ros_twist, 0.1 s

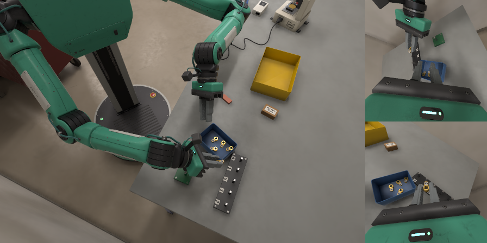R 758 158 128, 34 75 -57, 93 -16 34, 17. L 620 200 177, 63 -37 -68, -77 -21 -60, 21. Camera 920 -32 856, -42 20 -88, 49 87 -3

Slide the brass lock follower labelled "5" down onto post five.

right_twist: {linear: {x: 0.147, y: 0.080, z: -0.046}, angular: {x: 0.39, y: 0.58, z: -0.88}}
right_gripper: {position: 0.000}
left_twist: {linear: {x: 0.000, y: 0.000, z: 0.000}, angular: {x: 0.00, y: 0.00, z: 0.00}}
left_gripper: {position: 0.021}
